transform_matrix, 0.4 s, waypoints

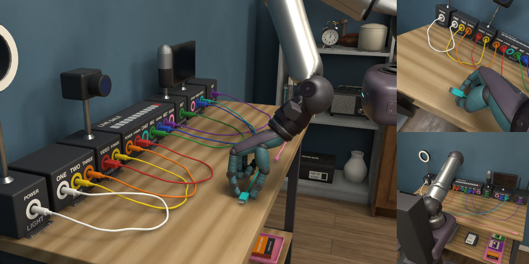R 361 258 815, -1 30 -95, 100 3 0, 7, tips 15 30 124, 16 62 125, 7 43 74, -10 40 66, -22 39 59. Base. Camera 184 998 1196, 33 -89 -32, -94 -35 0
matrix: -0.027 1.000 -0.012 0.361 0.954 0.030 0.298 0.258 0.298 -0.003 -0.955 0.815; gripper: 0.007; thumb: 0.015 0.030 0.124; index: 0.016 0.062 0.125; middle: 0.007 0.043 0.074; ring: -0.010 0.040 0.066; little: -0.022 0.039 0.059
base: 0.000 0.000 0.000

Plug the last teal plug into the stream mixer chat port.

matrix: -0.028 1.000 -0.009 0.361 0.954 0.029 0.298 0.258 0.298 0.000 -0.954 0.819; thumb: 0.015 0.028 0.124; index: 0.017 0.055 0.125; ring: -0.010 0.040 0.065; little: -0.022 0.040 0.059
